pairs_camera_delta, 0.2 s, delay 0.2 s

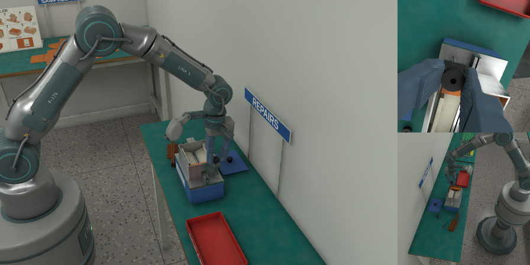R 43 89 1246, -5 86 51, -96 11 -27, 24. Base. Camera 898, -3 -85 -53

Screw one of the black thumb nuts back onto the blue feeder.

position x=+0 y=+4 z=+3 grip=-5 | base forward=+0 left=+0 turn_left=+0.0
